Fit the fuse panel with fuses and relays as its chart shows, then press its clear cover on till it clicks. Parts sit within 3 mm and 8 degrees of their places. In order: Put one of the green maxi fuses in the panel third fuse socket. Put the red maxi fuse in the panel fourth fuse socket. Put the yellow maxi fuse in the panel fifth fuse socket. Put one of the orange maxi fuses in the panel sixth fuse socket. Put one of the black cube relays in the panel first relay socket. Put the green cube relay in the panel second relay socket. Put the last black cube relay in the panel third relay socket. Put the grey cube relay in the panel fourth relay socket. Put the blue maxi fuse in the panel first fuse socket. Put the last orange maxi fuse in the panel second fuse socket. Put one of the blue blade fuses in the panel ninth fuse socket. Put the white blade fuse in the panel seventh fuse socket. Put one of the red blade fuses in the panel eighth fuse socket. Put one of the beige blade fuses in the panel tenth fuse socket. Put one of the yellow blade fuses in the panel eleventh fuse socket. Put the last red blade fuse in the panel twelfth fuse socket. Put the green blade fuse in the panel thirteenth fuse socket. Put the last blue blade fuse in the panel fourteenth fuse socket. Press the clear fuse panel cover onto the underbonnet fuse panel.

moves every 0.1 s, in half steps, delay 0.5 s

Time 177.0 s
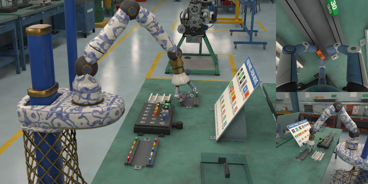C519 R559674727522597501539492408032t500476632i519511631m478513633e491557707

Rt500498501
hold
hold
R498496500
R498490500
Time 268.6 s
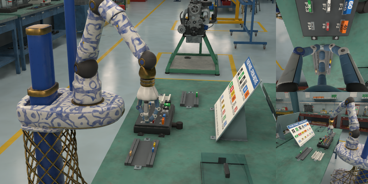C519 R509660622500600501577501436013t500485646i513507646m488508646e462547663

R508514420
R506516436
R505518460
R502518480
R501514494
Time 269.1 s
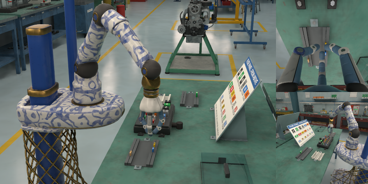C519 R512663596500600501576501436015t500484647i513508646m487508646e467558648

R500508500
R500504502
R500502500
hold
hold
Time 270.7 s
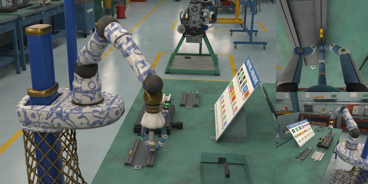C519 R513673586500600500577500436015t500484647i513508646m487508646e470567640

Rt500502501i499500501m501499501
Rt500499500i500500501m499500500
Rt500503498i495497497m504498498
Rt500508495i489494493m510495494
Rt500509496i489494493m510494494
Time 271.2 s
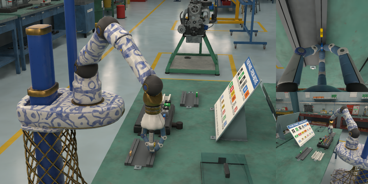C519 R512673586500600500577500436006t500489645i510505645m491505645e470567639

R500492500
R500482502
R499470512
R495460530
R492460556
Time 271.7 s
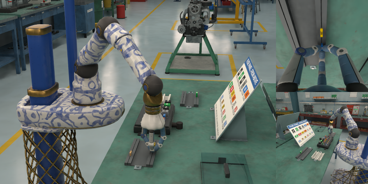C519 R512673586500600500577500436002t500490645i508505645m493504644e470567639

R488466581
R486474597
R485480605
R486484608e471456563
R486486610i491493495e472460561
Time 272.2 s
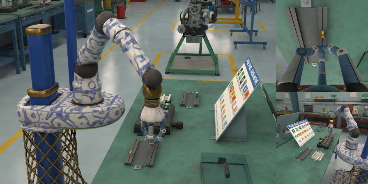C519 R512665592500600500577500436002t500491645i508505645m493504644e468560646

R484490609
R485492605
R486496589
R490502572
R494512546
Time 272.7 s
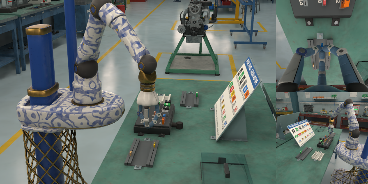C519 R508660619501600499577499436002t500491645i508505645m493504644e461547663

R497516524
R500514508
R500510502
R500506500
hold
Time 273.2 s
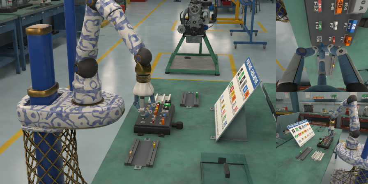C519 R504660641500600499577499436002t500490645i508505645m493504644e457542675

hold
hold
hold
R500506498
R499512496
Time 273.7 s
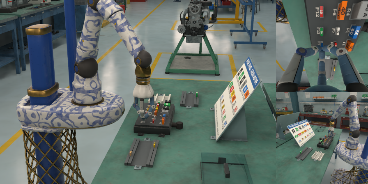C519 R504663642500600500577500436002t500490645i508505645m493504644e458542674

R499512494
R499512496
R500510498
R500508500
hold
R500506502
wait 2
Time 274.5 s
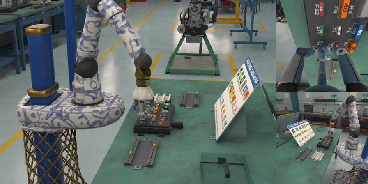C519 R504665641500600500577500436002t500491645i508505645m493504644e459543672

R502510502t500510494i489491492m511493492
R501518504t500518489i480486484m520488484
R499522504t500521486i475484479m525485479
R499524504
R501520504i475484478
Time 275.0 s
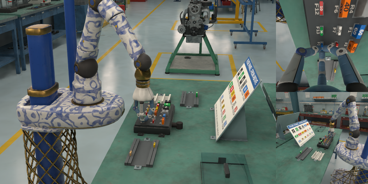C519 R504666641500600500577500436002t500491645i508505645m493504644e459543672

hold
hold
R501508504t500510494i486491491m513492491
R501500504t500500501i500499500m501500500
R501498504t500499500i501500500m499500500
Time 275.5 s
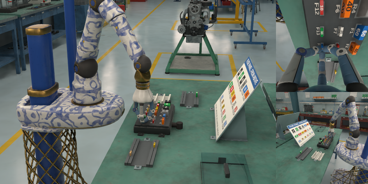C519 R504667641500600500577500436000t500493643i507505644m494504643e460544671

R502496502t500499500i501500500m499500500
R502486502t500499499i501500499m500500499
R502470502t500501499i499499499m502499499
R502456502t500495499i504502500m497502499
R500452500t500491502i508503502m492504502
R500458498t500490502i509504502m491505502
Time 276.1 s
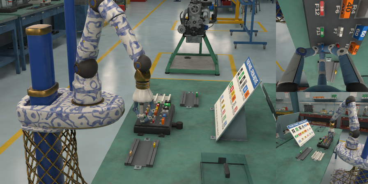C519 R504667641500600500577500436004t500491644i508507644m492506644e460543672

R500468500t500494502m493503502
R500482500t500496501i504502501
Rt500498501m498501501
hold
Rm499501501
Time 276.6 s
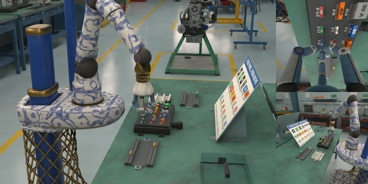C519 R504658642500600500577500436016t500484645i513509645m487508644e455541678

hold
B500497500
B500491500
B500484500
B500478500
B500472501
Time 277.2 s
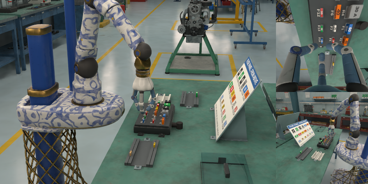C519 R504654642500600500576500436027t500478646i518511646m481511647e454540679

B500466501
B500461500
B501456500
B501452501
B500448501
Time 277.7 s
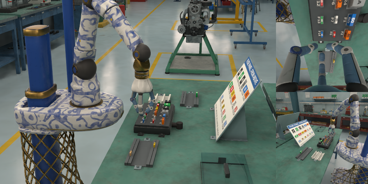C519 R502654633500600500577500436027t500478646i518511646m481511647e452540670

B500445501
B500443501
B500441500
R500500500 B500440500
B501440501
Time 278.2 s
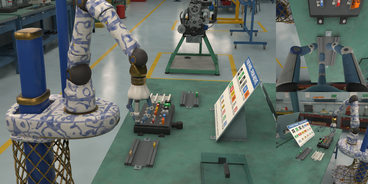C519 R498654609500600500577500436027t500478646i518511646m481511647e448540646

B501442501
B500443501
B500445501
B500448500
B500452500
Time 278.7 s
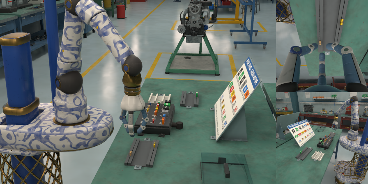C519 R493654578500600500577500436027t500478646i518511646m481511647e442540615

B500457501
B500462501
B500466500
B500472500
B501479500
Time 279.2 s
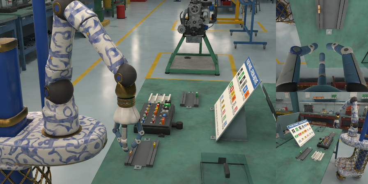C519 R488655550500600500577500436027t500478646i518511646m481511647e438540587

B501485500
B500491500
hold
hold
hold
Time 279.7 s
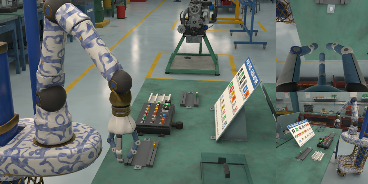C519 R485655534500600500577500436027t500478646i518511646m481511647e435540570

hold
hold
hold
R510494500500498500500t500494500i505502500m495503500
R525490499500494498500t500493500i507503500m494503500
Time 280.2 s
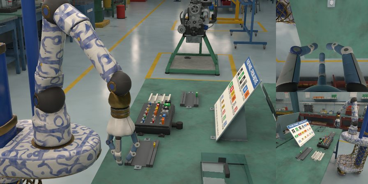C519 R485655531500600500577500436027t500478646i518511646m481511647e434540568

R543490499498492498500
R560492497498488498500
R582492498498484498500
R598494499499482496500
R605496499497482493500
R603496496497480493500
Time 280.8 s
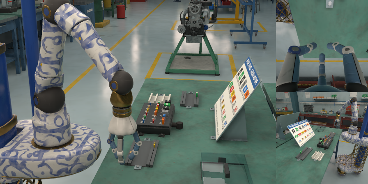C519 R489653531501600500579499438038t500473646i523513646m477513647e436541567

R603498496497480493500
R605498497497480493500
R605500499497480493500
R605500499497480493500
R603500496497482493500
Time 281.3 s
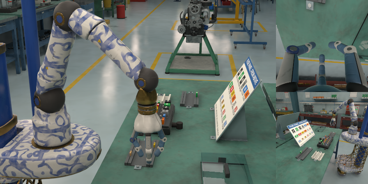C519 R512652531503600499587496451041t500471646i525514646m475514647e449547560

R603500496497482493500
R603502496497480493500
R599506496497480495500
R585508496497484495500
R568510497497488493500
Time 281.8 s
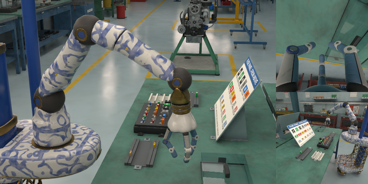C519 R541651530508600498594492468041t500471646i525514646m475514647e466559554

R544514497499490496500
R523516499499494496500
R508514500
R502508500
R500504498
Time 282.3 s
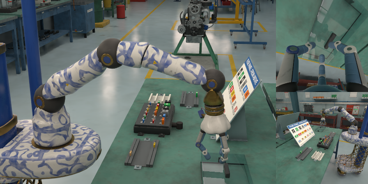C519 R566652529511599499598489484041t500471646i525514646m475514647e483578552

hold
R500500500
hold
hold
hold
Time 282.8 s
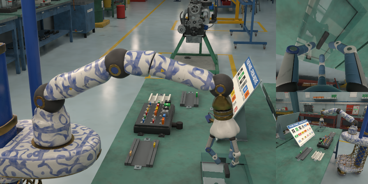C519 R570656529513599498598487488041t500471646i525514646m475514647e485581552

R504518509
R508534518t500501500i499500500
R509536516500502500500t500503499i497498499m505497498
R503528507t500502500i499500500m502499500
R498520500t500503499i497498499m504498499
R497512497500500502500t500508497i490494496m510494496
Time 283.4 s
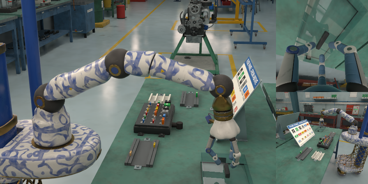C519 R571657530513599498598486487041t500471646i525514646m475514647e485582552

R485506501500500508500t500503501i498499501m502499501
R472504504501500513500t500499501m498501501
R464504504502500517500t500504499i495497499m506496498
R464504504502500517500t500513494i483490491m517489491
R479502503502500511500t500509496i488493494m513492494
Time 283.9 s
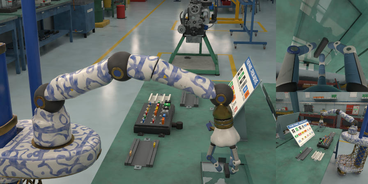C519 R571664532513599498598487487030t500476645i521512645m481511645e487584552

R491498502501500504500t500505499i495497498m505496498
Rt500502500i503499502m498498501
Rt500505499i502498501m499497500
Rt500511495i494493496m508492495
Rt500518491i485488490m516487489
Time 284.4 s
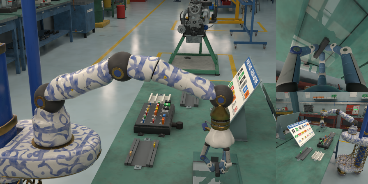C519 R564666533501600500599499486013t500482644i511508642m490508642e487584553

R500494500
R500486502t500519490i486488490m515487489e497498495
R497476505t500520489i489488491m512487490
R494470509i490488492
R487460520t500521489m511486491
R479454528
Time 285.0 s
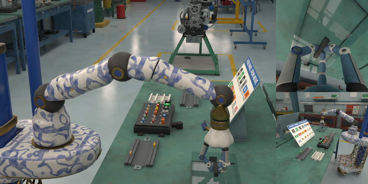C519 R564665533500600500599500486010t500482645i509507642m492507642e487584553

R468454542i491487492m510485491
R460456559
R453460573502502502500
R449464581i492487492m509484490
R448472587
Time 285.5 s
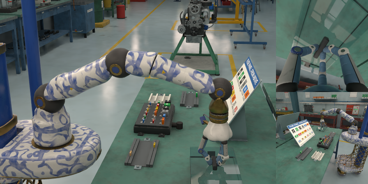C519 R562658536500600500599500486009t500482645i508506642m494507642e483577554

R447478591i493487493m508484491
R448484593
R450488593501502504500
R452492594i494487493m507484491
R454496596
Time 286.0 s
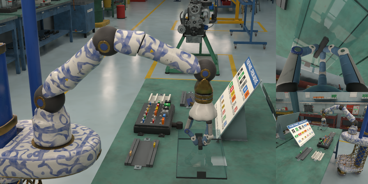C519 R550648553500600500599500486008t500482645i508506642m494506643e471560563

R455498599t500521488i495487494
R459498600
R462498598i496486495m506483492
R464498598502502502500
R467498601
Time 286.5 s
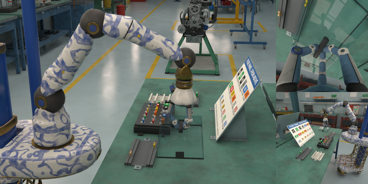C519 R536645578499600500599501485008t500482645i508506642m494506643e462550574

R471498602i496486494m505483492e503500525
R475498603
R477498603502500502500t500522487i497487494m504483492
R481500604
R485500603502502500500i498486494
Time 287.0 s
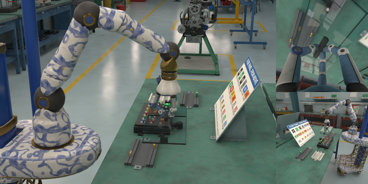C519 R526645605499600500599501484009t500482645i508506643m493506643e457547583

R489498602502502500500
R494498601
R498502592
R501502580502500500500
R502502566
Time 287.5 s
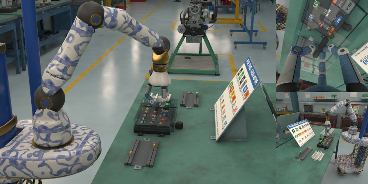C519 R520645632498600500599502484009t500481645i508505643m493506643e461549592

R502504554
R503504540
R502504529i498486495m503484493
R501504515500502500500
R501504504
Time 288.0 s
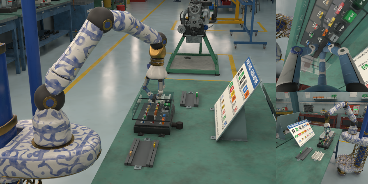C519 R519646657497600500598503483009t500481645i508505643m493506643e468556604

hold
hold
R498500500t500523486
hold
hold
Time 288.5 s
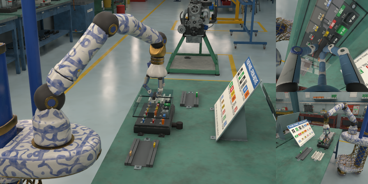C519 R520647665497600500598503482009t500481645i508505643m493506643e470559608

hold
R506512499504500499500
R510528500505502497500
R506534499
R502532500
R500526500
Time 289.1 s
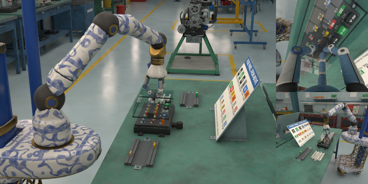C519 R520648665497600500598503482009t500481645i508505643m493506643e470559608

R500520500
R500516500
R500516498
R500522498
R500528498
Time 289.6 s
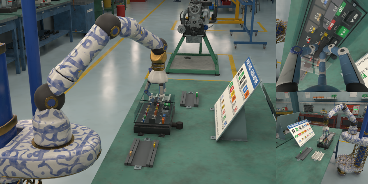C519 R521655665498600502598502481009t500481645i508505643m493506643e473561608

Rt500519491i485491489m515490489
R500524498
R500524498
R502522498500500500500
hold
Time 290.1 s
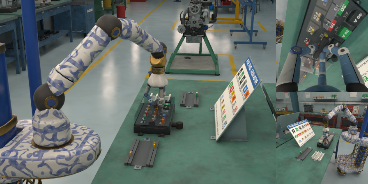C519 R521658666499600503598501481009t500481644i508505642m493505642e473562609

Rt500513495i490491493m510491493
R504512499t500504499i496497498m504497498
R502502498t500499500i501500500m499500500
R502500498t500499500i501501500m499501500
R502498498t500501500i499500500m501500500
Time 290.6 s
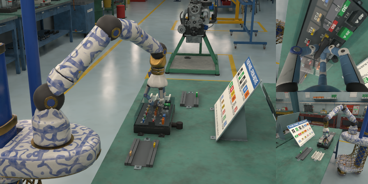C519 R520658666498600503598502481008t500483643i507507641m495507641e473562609

R502490498t500501500i500500499m500500499
R502480498t500499499i502501500m498501500e500494492
R500464500t500491500i512506502m487506502
R494448501t500494501i508503503m490503503
R474436505t500490502i512505503m486505503
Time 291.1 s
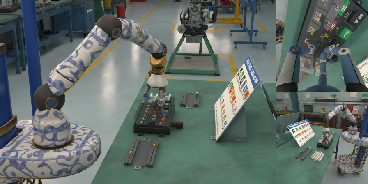C519 R521658666498600503598502481012t500480644i508508642m494508642e473562609

R456430506i509503503m490503503
R438436511t500490501i513506502m487506502
R429446515t500492500i511505501m489505501
R427456514t500495501
R436464512t500499500i504502500
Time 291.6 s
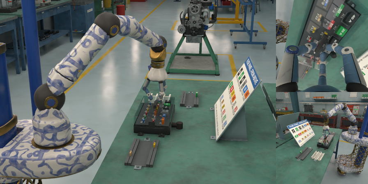C519 R519647666499600503598502481031t500472645i518512644m483512644e469557606

R449472509i502501500
R464480506
R479490503
hold
R500500500
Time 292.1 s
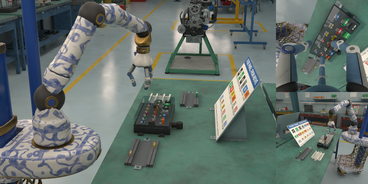C519 R501633669499600503598501481059t500461647i532518646m468518646e456548604

hold
hold
hold
hold
hold
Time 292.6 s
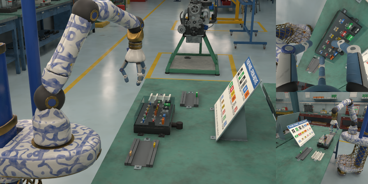C519 R496631670499600503598502481059t500462646i532519646m468519646e453546604

hold
hold
hold
hold
hold
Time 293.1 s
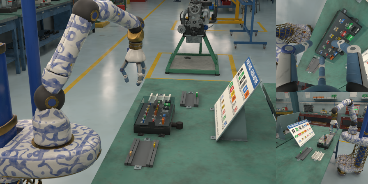C519 R496631670499600503598502481059t500462646i532519646m468519646e453546604

hold
hold
hold
hold
hold
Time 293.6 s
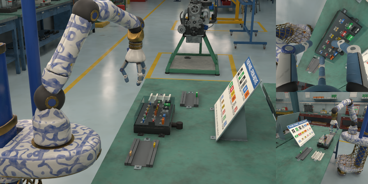C519 R496631670499600503598502481059t500462646i532519646m468519646e453547604

done
